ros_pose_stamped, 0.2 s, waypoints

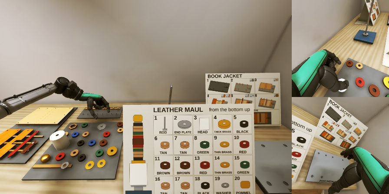R 379 -425 251, 0 0 -100, 97 -26 0, 96, tips 15 -12 123, 21 106 124, 4 106 125, -13 107 122, -28 104 102. L 612 271 102, -28 -38 -88, -81 59 0, 36, tips 15 -12 124, 15 -82 125, 7 -43 74, -10 -40 66, -21 -39 60. Base. Camera 158 7 464, 87 6 -49, 7 -100 -1
right_pose: {position: {x: 0.3789, y: -0.4250, z: 0.2514}, orientation: {x: -0.794, y: -0.608, z: 0.001, w: 0.002}}
right_gripper: {position: 0.0960}
right_thumb: {thumb_x: 0.0150, thumb_y: -0.0120, thumb_z: 0.1231}
right_index: {index_x: 0.0211, index_y: 0.1056, index_z: 0.1242}
right_middle: {middle_x: 0.0039, middle_y: 0.1063, middle_z: 0.1253}
right_ring: {ring_x: -0.0125, ring_y: 0.1067, ring_z: 0.1216}
right_little: {little_x: -0.0281, little_y: 0.1044, little_z: 0.1022}
left_pose: {position: {x: 0.6117, y: 0.2707, z: 0.1021}, orientation: {x: 0.441, y: -0.863, z: 0.109, w: 0.219}}
left_gripper: {position: 0.0357}
left_thumb: {thumb_x: 0.0149, thumb_y: -0.0118, thumb_z: 0.1244}
left_index: {index_x: 0.0152, index_y: -0.0817, index_z: 0.1253}
left_middle: {middle_x: 0.0066, middle_y: -0.0434, middle_z: 0.0738}
left_ring: {ring_x: -0.0096, ring_y: -0.0399, ring_z: 0.0660}
left_little: {little_x: -0.0210, little_y: -0.0387, little_z: 0.0597}
base: {forward: 0.0000, left: 0.0000, turn_left: 0.000}

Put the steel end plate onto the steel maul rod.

right_pose: {position: {x: 0.3787, y: -0.4255, z: 0.2511}, orientation: {x: -0.791, y: -0.612, z: 0.003, w: 0.003}}
left_pose: {position: {x: 0.6094, y: 0.2931, z: 0.0431}, orientation: {x: 0.433, y: -0.869, z: 0.103, w: 0.217}}
left_gripper: {position: 0.0356}
left_thumb: {thumb_x: 0.0149, thumb_y: -0.0117, thumb_z: 0.1243}
left_index: {index_x: 0.0152, index_y: -0.0819, index_z: 0.1253}
left_middle: {middle_x: 0.0065, middle_y: -0.0437, middle_z: 0.0735}
left_ring: {ring_x: -0.0097, ring_y: -0.0399, ring_z: 0.0660}
left_little: {little_x: -0.0207, little_y: -0.0386, little_z: 0.0597}
base: {forward: -0.0005, left: 0.0003, turn_left: -0.001}
